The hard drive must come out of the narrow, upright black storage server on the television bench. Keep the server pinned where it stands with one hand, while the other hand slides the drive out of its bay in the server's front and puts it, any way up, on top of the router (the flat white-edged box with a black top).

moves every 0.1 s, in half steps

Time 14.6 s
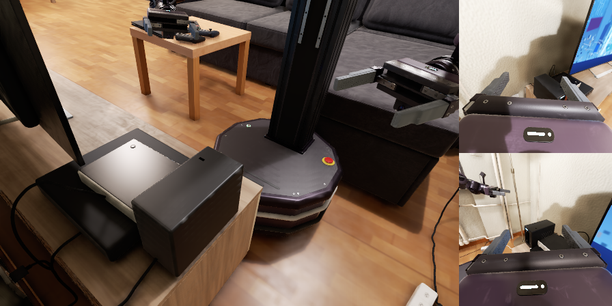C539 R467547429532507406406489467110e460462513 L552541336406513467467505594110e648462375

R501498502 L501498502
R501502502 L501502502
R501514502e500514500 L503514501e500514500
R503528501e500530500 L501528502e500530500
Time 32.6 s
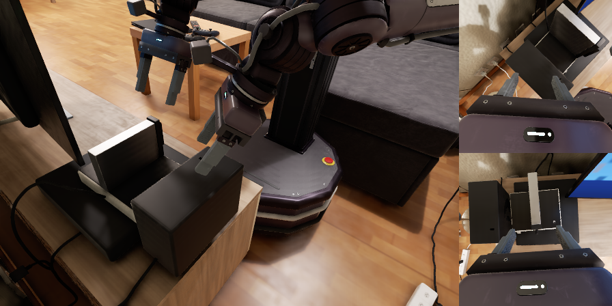C539 R463568380474589462418500557085e484521491 L493571335451587497494500600070e601503348

hold
hold
hold
hold
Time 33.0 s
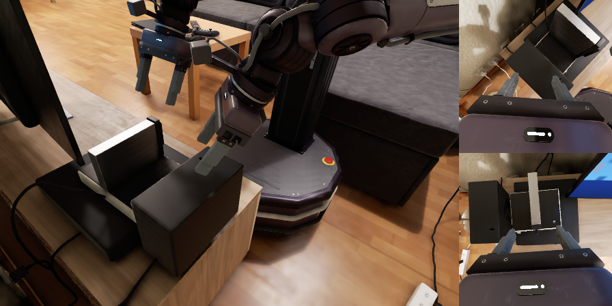C539 R463568380474589462418500557085e484521491 L493571335451587497494500600070e601503348

hold
hold
hold
hold
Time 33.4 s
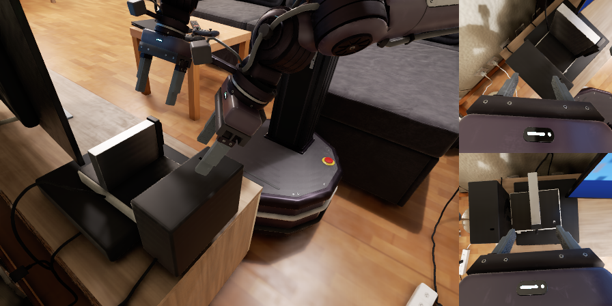C539 R463568380474589462418500557085e484521491 L493571335451587497494500600070e601503348

done
